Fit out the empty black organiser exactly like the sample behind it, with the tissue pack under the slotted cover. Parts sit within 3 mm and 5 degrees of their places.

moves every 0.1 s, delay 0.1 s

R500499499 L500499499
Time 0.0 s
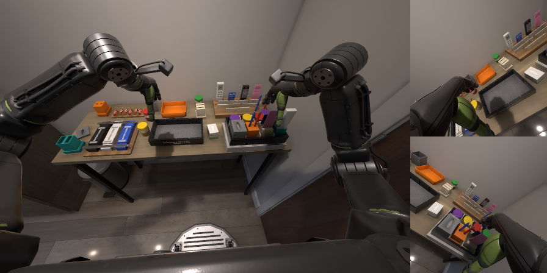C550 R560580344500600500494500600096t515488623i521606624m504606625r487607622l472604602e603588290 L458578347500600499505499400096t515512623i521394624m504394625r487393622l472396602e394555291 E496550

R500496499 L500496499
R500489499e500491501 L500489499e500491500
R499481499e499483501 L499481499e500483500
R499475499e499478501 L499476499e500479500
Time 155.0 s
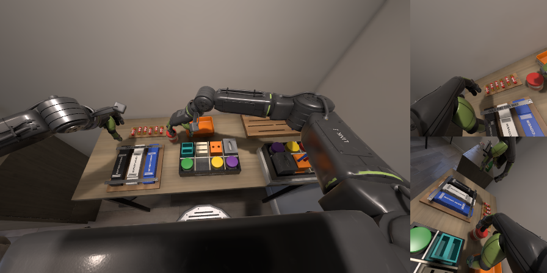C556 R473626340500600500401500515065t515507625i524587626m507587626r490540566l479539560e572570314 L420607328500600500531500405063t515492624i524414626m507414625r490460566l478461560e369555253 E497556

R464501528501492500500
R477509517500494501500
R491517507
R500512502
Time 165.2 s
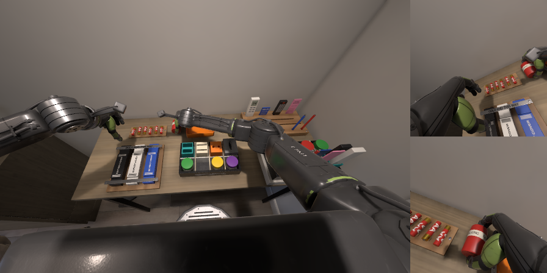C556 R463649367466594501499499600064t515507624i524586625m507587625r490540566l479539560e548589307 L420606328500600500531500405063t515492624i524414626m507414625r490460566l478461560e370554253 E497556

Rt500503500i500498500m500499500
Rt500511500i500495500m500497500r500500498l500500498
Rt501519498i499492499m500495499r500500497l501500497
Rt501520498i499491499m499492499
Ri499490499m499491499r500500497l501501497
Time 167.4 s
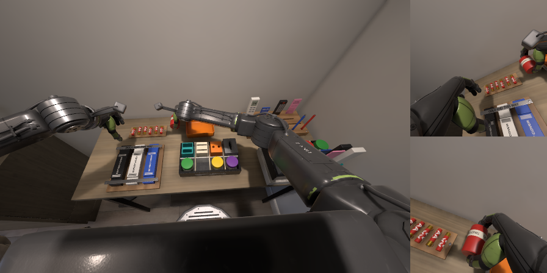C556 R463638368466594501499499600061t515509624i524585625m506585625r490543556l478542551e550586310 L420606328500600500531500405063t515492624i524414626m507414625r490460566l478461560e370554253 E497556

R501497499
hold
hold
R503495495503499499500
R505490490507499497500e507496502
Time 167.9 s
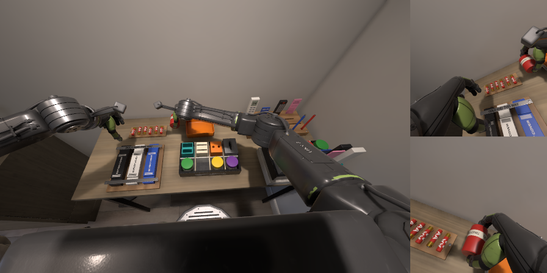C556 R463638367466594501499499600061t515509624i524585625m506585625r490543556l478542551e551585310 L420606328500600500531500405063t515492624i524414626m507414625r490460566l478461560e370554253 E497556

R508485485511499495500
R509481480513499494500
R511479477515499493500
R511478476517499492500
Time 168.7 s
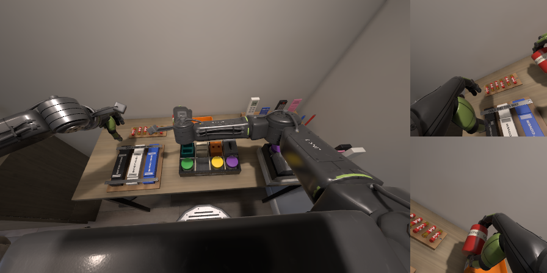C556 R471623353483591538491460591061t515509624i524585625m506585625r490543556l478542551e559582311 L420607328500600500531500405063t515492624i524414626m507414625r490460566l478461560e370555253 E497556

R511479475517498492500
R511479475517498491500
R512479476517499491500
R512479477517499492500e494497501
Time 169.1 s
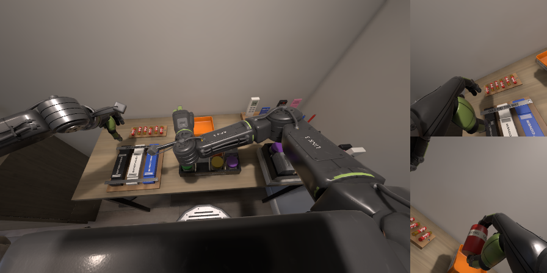C556 R476613343493579560482439578061t515509624i524585625m506585625r490543556l478542551e559580312 L420607328500600500531500405063t515492624i524414626m507414625r490460566l478461560e370555253 E497556

R512479476518498492500e496506497
R512480477517499492500e499512495
R512482478516499492500e499512495
R510483480515499493500e499508497
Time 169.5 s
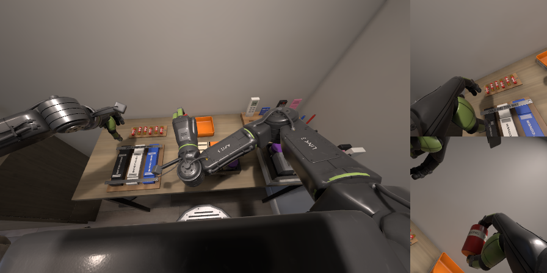C556 R481605335499564577474425561061t515509624i524585625m506585625r490543556l478542551e558581312 L420607328500600500531500405063t515492624i524414626m507414625r490460566l478461560e370555253 E497556

R508486485511499494500e500506497
R506490489508499496500e501505497
R504495494504500498500e500504498
hold
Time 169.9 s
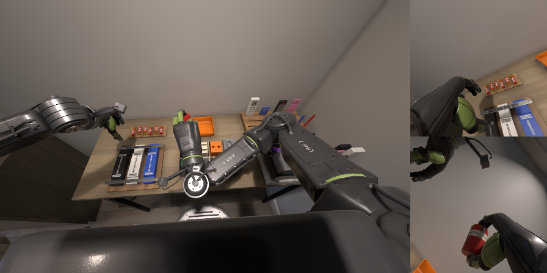C556 R484597327503546589464418544061t515509624i524585625m506585625r490543556l478542551e558584311 L420607328500600500531500405063t515492624i524414626m507414625r490460566l478461560e370555253 E497556

hold
hold
hold
L504497500500503499500t500501500i500499500m500498500
Rt500518499 L508495501501507497500
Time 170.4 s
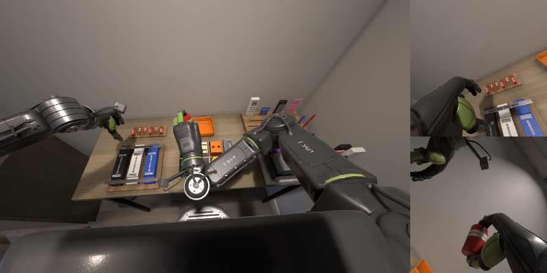C556 R485597327504545589464418544061t515509624i524585625m506585625r490543556l478542551e558585310 L420607328500600500531500405063t515492624i524414626m507414625r490460566l478461560e370555253 E497556

L512493501501510496500
L515491502500513495500
L517490503501516494500
L519490503501517493500
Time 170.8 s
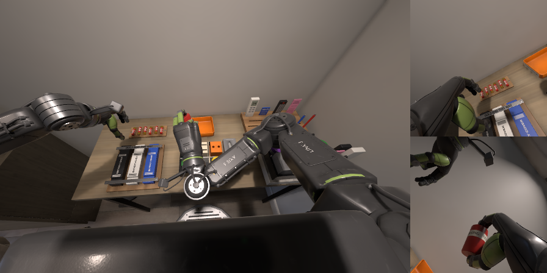C556 R485597327504545589464418543061t515509625i524584625m506585625r490543556l478542551e558585310 L425604329506600500516499401065t515493625i524413626m507413625r490460566l478461560e369554252 E497556

L519489503501518493500
L519489504501518493500
L519489504501517492500
L519490504501517493500
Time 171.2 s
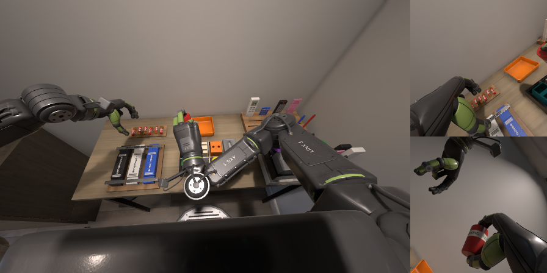C556 R485597327504545589464418544061t515509625i524584625m506585625r490543556l478542551e558585310 L434600331516599498489500401065t515493625i524413626m507413625r490460566l478461560e369554252 E497556

L520490504501518493500
L520490503500517493500
L519490504500517493500
L519490504501518493500
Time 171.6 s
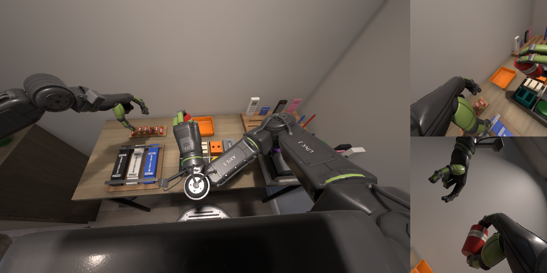C556 R485597327504545589464418544061t515509625i524584625m506585625r490543556l478542551e558585310 L442596332526596492463503407065t515493625i524413626m507413625r490460566l478461560e370554256 E497556

L520490504501518493500
L520490504501517493500
L519490504501517493500e508503519
L519490503501518493500e509503520
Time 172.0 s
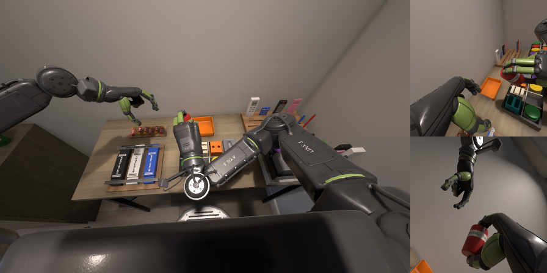C556 R485597327504545589464418544061t515509625i524584625m506585625r490543556l478542551e558585310 L451592334534593485440509420065t515493624i524413626m507413625r490460566l478461560e373556263 E497556

L520490504501518493500
L520491504501517493500
L520490504501517493500
L521491503500518494500
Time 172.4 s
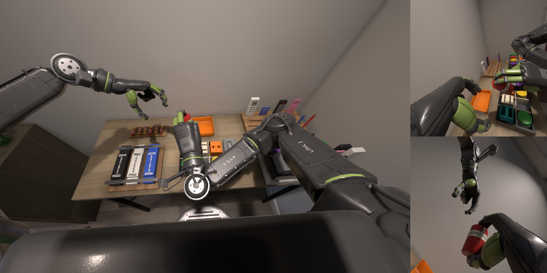C556 R485597327504545589464418544061t515509625i524584625m506585625r490543556l478542551e558585310 L458588336538590477424516437065t515493625i524413626m507413625r490460566l478461560e378558273 E497556

L521491504500518494500
L521490504501517493500
L520490504501517493500
L520491503500517493500
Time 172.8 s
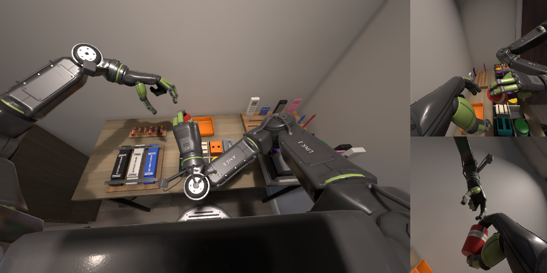C556 R485597327504545589464418544061t515509625i524584625m506585625r490543556l478542551e558585310 L468584338540585466411526462065t515493624i524413626m507413625r490460566l478461560e387562284 E497556

L520494502500516494500
L519498500501513495500e523501520
L515506495501508497500
L511511492
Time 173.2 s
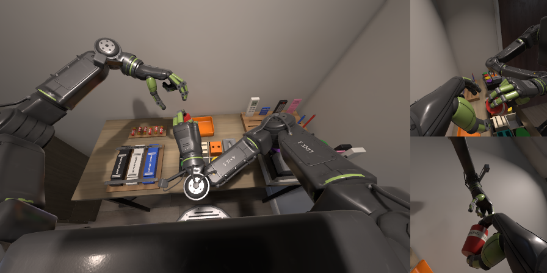C556 R484597326504545589464418544061t515509625i524584625m506585625r490543556l478542551e557585310 L476582338539581457408536484065t515493624i524413626m507413625r490460566l478461560e398564294 E497556

L506508493
hold
hold
hold
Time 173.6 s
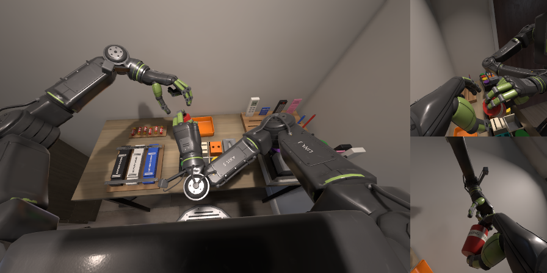C556 R484597326504545589464418543061t515509625i524584625m506585625r490543556l478542551e557585310 L479585336539581456408537487065t515493624i524413626m507413625r490460566l478461560e398566294 E497556

L505502495499500501500
L507505490499501501500
L507506489499501501500
L506504490
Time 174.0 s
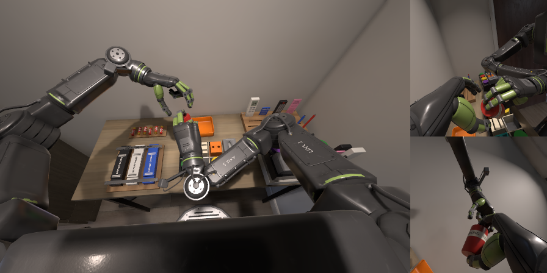C556 R484597326504545589464418544061t515509625i524584625m506585625r490543556l478542551e557585310 L480586334538581455408536487065t515493624i524413626m507413625r490460566l478461560e398566294 E497556

Rt501519498i499490500 L505502494499500500500
L503500497
hold
hold
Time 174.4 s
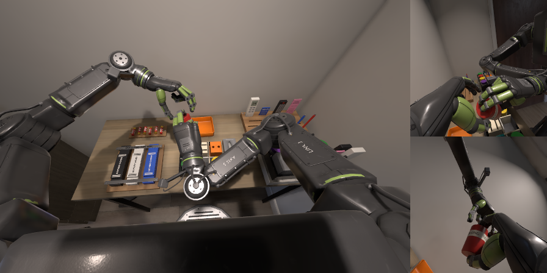C556 R484597326504545589464418544061t515509625i523584625m506585625r490543556l478542551e558585310 L481588332537581454407535487065t515493624i524413626m507413625r490460566l478461560e398567293 E497556

L502502497
L504505495
L505506494501500501500
L504505495
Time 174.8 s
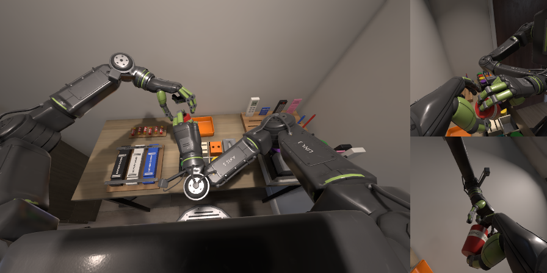C556 R484597326504545589464418544061t515509625i523584625m506585625r490543556l478542551e557585310 L482589331537580454407535487065t515493624i524413626m507413625r490460566l478461560e397568293 E497556

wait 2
L501499499
hold
Lt500495500i500504500m500505500
hold
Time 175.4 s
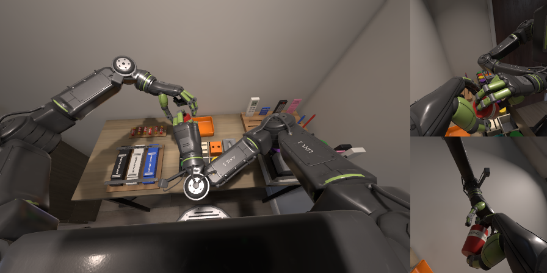C556 R484597326504545589464418544061t515509625i523584625m506585625r490543556l478542551e557585310 L483591330537581455407535487065t515493624i524413626m507413625r490460566l478461560e397569293 E497556

Li500504500m500505500
Lt500496500i500504500m500505500
Lt500496500i500505500m500505500
Lt500496500m500505500
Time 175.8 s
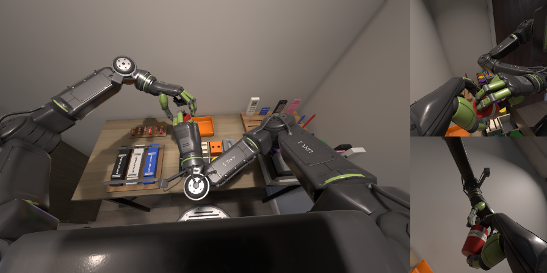C556 R484597326504545589464418544061t515509625i523584625m506585625r490543556l478542551e557585310 L483591330537581455407535487055t515488625i524418626m507418625r490460566l478461560e397569293 E497556

Lt500501500i500505500m500505500
Li500505500m500505500
Li500506500m500505500
Li500506500m500501500
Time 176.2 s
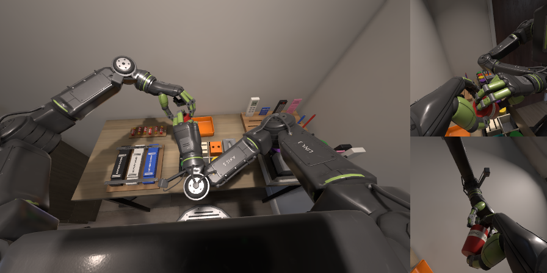C556 R484597326504545589464418544061t515509625i523584625m506585625r490543556l478542551e557585310 L483591330537581455407535487048t515488625i524424626m507425625r490460566l478461560e397569293 E497556

Li500506500
Lt500493499i500503499m500503499
Lt501486498i499506498m500507498r500500498l501500497
Lt501481498i499509498m499509498r500500497
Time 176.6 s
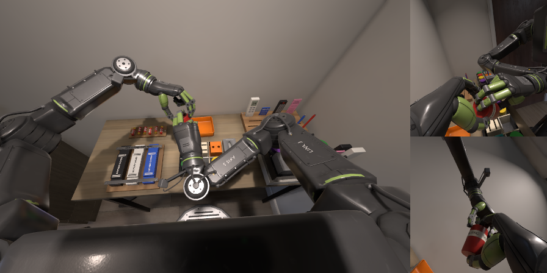C556 R484597326504545589464418544061t515509625i523584625m506585625r490543556l478542551e557585310 L483591330537581455407535487046t515488624i524428626m507426625r490460566l478461560e397569293 E497556

Lt501483498
Lt501482498i499511498m500510498r500500497l501500497
Lr500500497
hold
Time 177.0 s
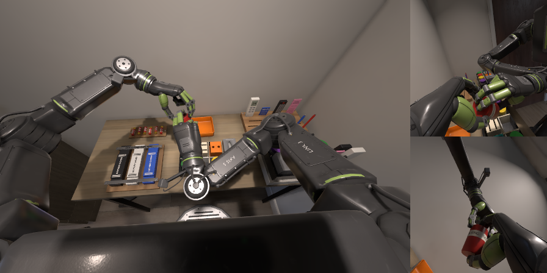C556 R484597326504545589464418544061t515509624i523584625m506585625r490543556l478542551e557585310 L483591330537581455407535487043t515486624i524428626m506427625r490460563l479461556e397569293 E497556

Lt501482497r500500497l500500498
Rt501514499i499492500m500494499 Lt500486498i499508498m500507498l500500498
Rt500505500i500497500m500498500 Lt500487498r500499497l500500498
Rt500499500i500501500m500501500 Ll500499498
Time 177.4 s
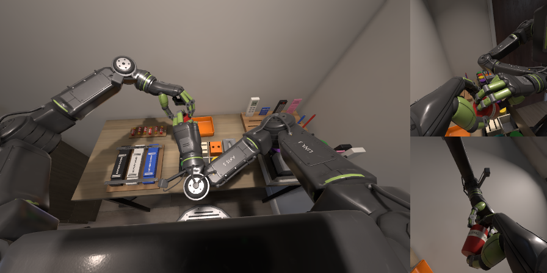C556 R484597326504545589464418544061t515509624i523585626m506585625r490543556l478542551e557585310 L483591330537581455407535487043t515486624i524428625m507427625r490460559l479461553e397569293 E497556

Rt500497500i500503500m500503500 Lt501485498
Rt500495500i500505500m500505500 Lt502483498i498509499m499508498r500499499
Rt500490500i500510500m500510500r500500503l501498503 Lt502481497i498509498m499509497l500499499
Rt500492500i500508500m500507500r500499504l500499503 Lr499499499
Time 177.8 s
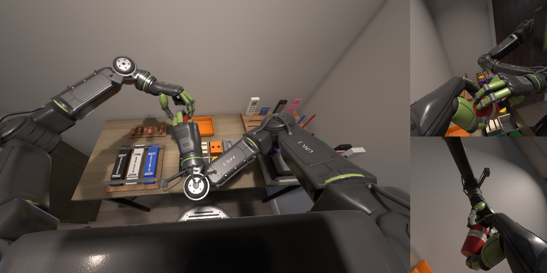C556 R484597326504545589464418544070t515504625i524589626m507589625r490543556l478542551e557585310 L483591330537581455407535487043t515486624i524428626m506428625r490459557l479460551e397569293 E497556

Rt500496500r500498507l500499504 Lr499499499
R501499498r500499504l500499502 Lr499498499l500499500
R501496493r500500504l501498504e500507497
R501493487r500500502e500514493
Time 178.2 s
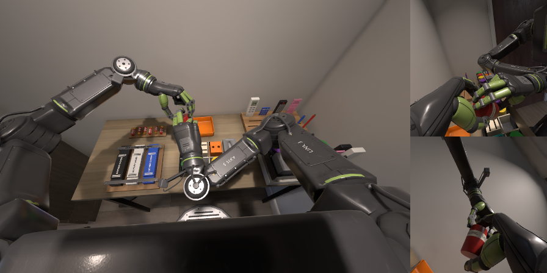C556 R484597326504545589464418543082t515498625i524595626m507595625r490541562l478540555e557585310 L483591330537581455407535487043t515486624i523429625m506428625r490458556l478458551e397569293 E497556

R500491483r500500502l501499503e499520489
R500490482r500500502e498522487
R501491482r500500502l500500501e497521488
R501492485r500499501e497517489
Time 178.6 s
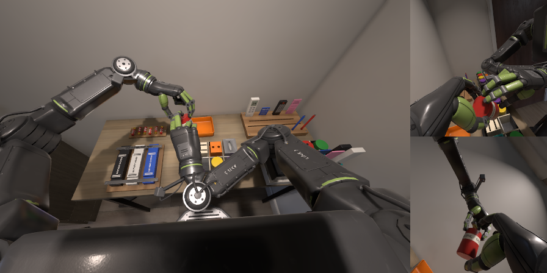C556 R484593319504545589464418544082t515498625i524595626m507595625r490541565l479539559e557593306 L483591330537581455407535487043t515486624i523429625m506428625r490457556l478458551e397569293 E497556

R501495491l500500501e499509494
Re500502498
hold
hold
hold
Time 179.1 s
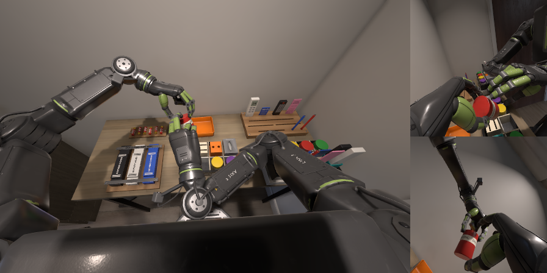C556 R484592316504545589464418543082t515498625i524595626m507595625r490540566l479539560e555597303 L483591330537581455407535487043t515486624i523429625m506428625r490457556l478458551e397569293 E497556

hold
hold
R501499498
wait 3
R502491500504500501500t500511500i500489500m500488500e503503498
R504480502507500502500e506505496
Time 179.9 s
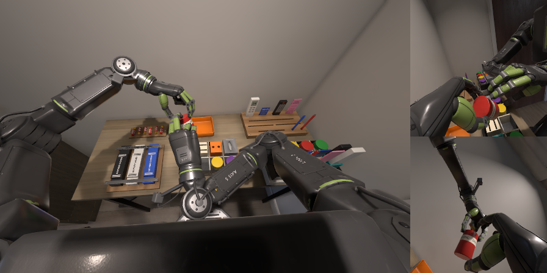C556 R484591316504544589464417543081t515499625i524595626m507595625r490540566l479539560e555598303 L483591330537581455407535487043t515486624i523429625m506428625r490457556l478458551e397569293 E497556

R506469503511500503500t500510500i500490500m500488500e510507494 Lt500481497
R508461504514500503500t500510500i500490500m500488500e512510492
R509456505516501503500t500510500i500489500m500488500e512511491
R509455506517501504500t500509500i500489500m500488500e511508493
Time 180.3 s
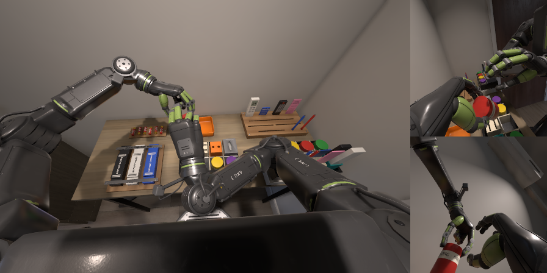C556 R486576318502529596467410528052t515512625i524580626m507578625r490540566l479539560e559601300 L483591330537581455407535487043t514486624i523429625m506428625r490457556l478458551e397569293 E497556

R510454509517500504500t500509500i500494500m500495500e512495503
R512457513514500504500t500508500i500494500m500496500e516483513
R519466523507499505500t500503499i500496499m500497499e525479512
R525480533499498505500t500503500m500499500e535481507
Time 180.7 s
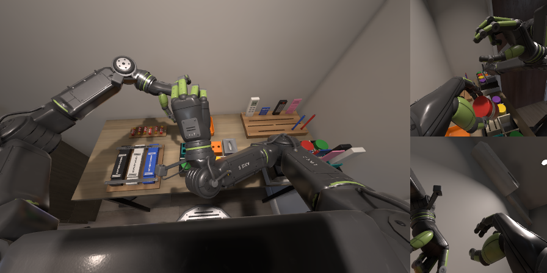C556 R490557324502508600473404508032t515523625i524571626m507569625r490540566l479539560e564599301 L483591330537581455407535487043t514486624i523429625m506428625r490457556l478458551e397569293 E497556

R528495540491498504500t500505499i500496499m500497499l500501499e539485501
R528506542485498503500t500502500i500499500m500501500l500501500e539487496
R528511543482498503500t501505499i500498500m500498499e539487494
R528513543482497503500t500499501i500501501m500501501e537486492
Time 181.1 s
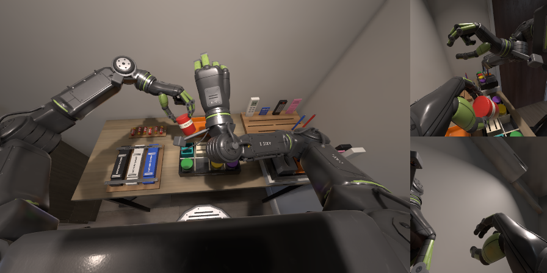C556 R502557342498524597478405523026t515526624i524567625m507568625r490540566l478539559e579592302 L483591330537581455407535487043t514486624i523429625m506428625r490457556l478458551e397569293 E497556

R528514543481497503500t500499500e536484491
R528514542481498502500e532482492
R529513536481498502500t500499500e529481492
R531513531481498502500e527481491 Lt502481497m501508497
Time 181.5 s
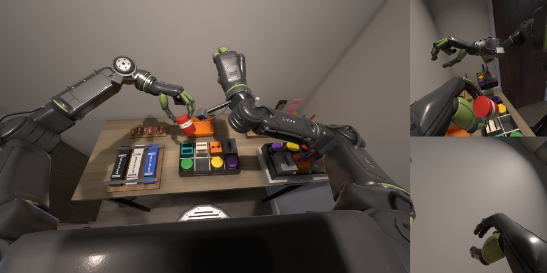C556 R515564361493550586480415548027t515526624i524568626m507568626r490540566l478540560e595585298 L483591330537581455407535487043t514486624i523429625m506428625r490457556l478458551e397569292 E497556

R532511524481499501500e524480491
R533511517481500500500e521480491
R533510510481500500500e520480490
R534510505481500499500e519481489
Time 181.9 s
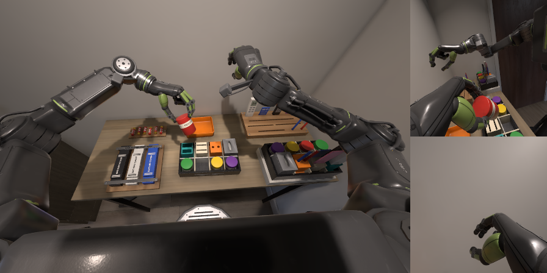C556 R529570370491573568482432571028t515526624i524568626m507568626r490540566l478540560e606576294 L483591330537581455407535487043t514486624i524429625m507428625r490457556l478458551e397569292 E497556

R535509500481501499500e519481488
R536509495481501499500e517482487
R536508489481501498500e516483486
R538508485480502497500e516484485
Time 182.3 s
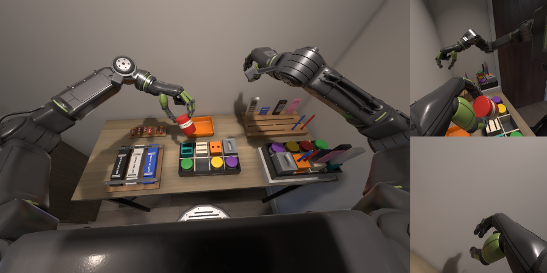C556 R545575369493589545482455587028t515526624i524568626m507568626r490540566l478540560e615568288 L483591330537581455407535487043t514486624i524429625m507428625r490457556l478458551e397569292 E497556

R537507483481502497500e514487485
R536507482481502498500e512488486 Lt503481497
R535507482482502498500
R532507484484501497500
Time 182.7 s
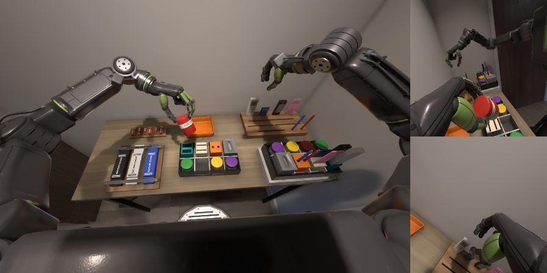C556 R560578362496598521484479596028t515526624i524568626m507568626r490540566l478540560e621562281 L483591330537581455407535487043t514486624i524429625m507428625r490457556l478458551e397569292 E497556

R525504487487501498500
R516503491491501499500
R508501495
R501499498499500499500
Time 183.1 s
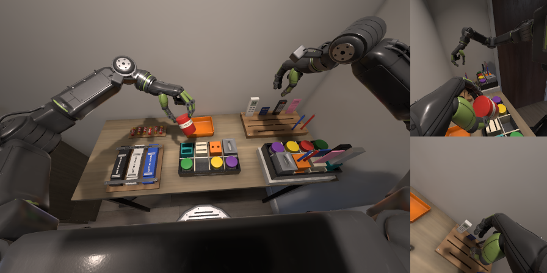C556 R571581356499600501485499599028t515526624i524568626m507568626r490540566l478540560e624559277 L483591330537581455407535487043t515486624i524428625m507428625r490457556l478458551e396569293 E497556

hold
hold
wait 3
R498499499
hold
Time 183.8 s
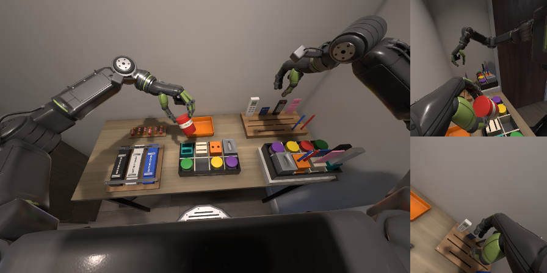C556 R572581355499600500485500599028t515526624i524568626m507568626r490540566l478540560e624559277 L483591330537581455407535487043t515486624i524428625m507428625r490457556l478458551e397569293 E497556

hold
hold
L502501496502503500500
L504503493504506501500
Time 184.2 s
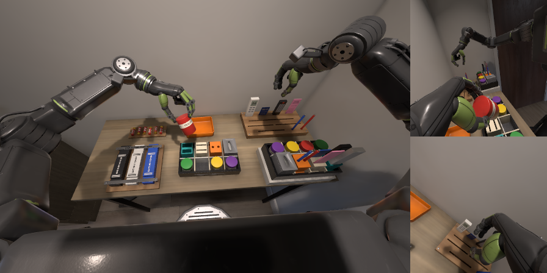C556 R572581356499600500485500599028t515526624i524568626m507568626r490540566l478540560e624559277 L483591330537581455407535487043t515486624i524428625m507428625r490457556l478458551e397569293 E497556

L506506491506509502500
L508508489507511502500
L510509486509513503500
L511510485510514503500e510497508
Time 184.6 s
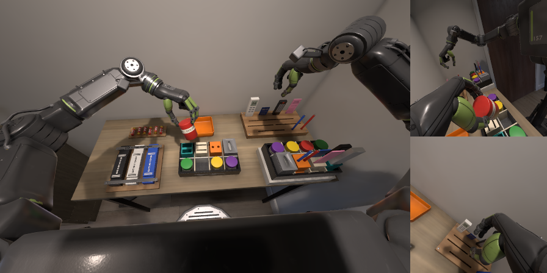C556 R572581356500600500485500599028t515526624i524568626m507568626r490540566l478540560e624559277 L486594326528586458406532505043t515486624i524428625m507428625r490457556l478458551e399569295 E497556

L510510485510515503500
L510511484510515503500
L510511484510514503500
L510511484510514503500
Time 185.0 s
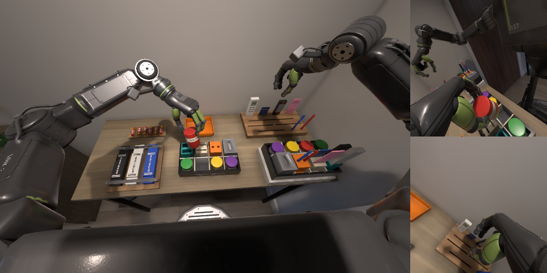C556 R572581356499600500485500599028t515526624i524568626m507568626r490540566l478540560e624559277 L490600320515593467408525531043t515486624i524428625m507428625r490457556l478458551e404569298 E497556

L510511485511515503500
L510511485511515503500
L510510484510514503500
L510510484510514503500
